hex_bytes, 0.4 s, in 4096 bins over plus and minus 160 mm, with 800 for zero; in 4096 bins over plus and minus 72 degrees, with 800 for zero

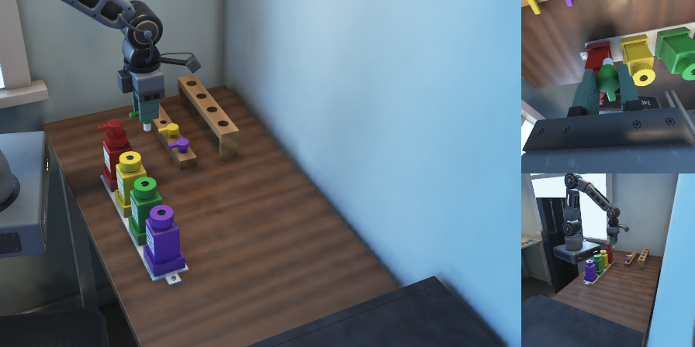R -196 771 1176, 1 100 1, 45 0 -89, 27. Base. Camera 1728, 3 62 79, 100 -5 0

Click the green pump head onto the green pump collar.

64EC7C76E800800800D4A800800800
